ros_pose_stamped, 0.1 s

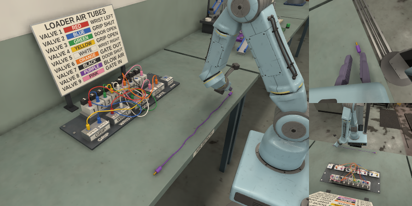R 319 -225 911, -26 -74 -62, -94 33 1, 21. Base. Camera 160 735 1472, 42 -71 -57, -87 -49 -3
pose: {position: {x: 0.3194, y: -0.2251, z: 0.9109}, orientation: {x: 0.522, y: -0.733, z: 0.249, w: 0.357}}
gripper: {position: 0.0207}
base: {forward: 0.0000, left: 0.0000, turn_left: 0.000}

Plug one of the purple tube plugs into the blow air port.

pose: {position: {x: 0.3178, y: -0.2284, z: 0.9053}, orientation: {x: 0.522, y: -0.732, z: 0.252, w: 0.359}}
base: {forward: 0.0000, left: -0.0001, turn_left: 0.000}
